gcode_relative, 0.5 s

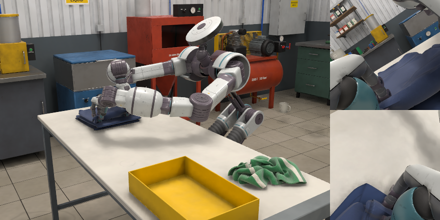R 727 11 64, 2 -39 -92, -8 92 -39, 3, tips 21 46 153, 28 69 155, 6 71 154. L 903 20 65, 2 -40 -92, -8 91 -40, 3, tips 23 -39 154, 33 -63 155, 7 -63 155. Base. Camera 1580 1806 658, -50 -82 -29, -85 53 -1

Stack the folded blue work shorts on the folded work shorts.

T1 G91 G1 X-0.2 Y18.0 Z4.8 A-0.5 B0.0 C-0.1 S0.0
T2 G91 G1 X0.0 Y17.7 Z4.4 A-0.7 B0.0 C0.0 S0.0
